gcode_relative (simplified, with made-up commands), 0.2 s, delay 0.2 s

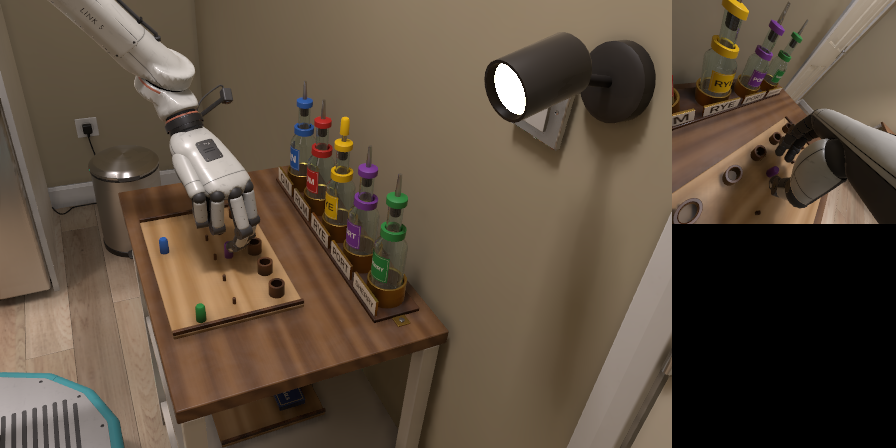R 569 -71 61, -1 -2 -100, 34 -94 1, 36, tips 21 38 176, 34 96 178, 9 96 178, -14 58 94, -30 56 84. Base. Camera 364 -945 690, 36 75 -56, 91 -40 5

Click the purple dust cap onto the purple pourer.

G91 G1 X-0.1 Y0.0 Z-8.5 A0.0 B0.0 C0.0 S21.2
M100 (thumb) 0.6 6.0 -1.5
M100 (index) -0.5 -3.4 -1.0
M100 (middle) 0.0 -2.9 -1.0
M100 (ring) 0.0 0.0 -1.0
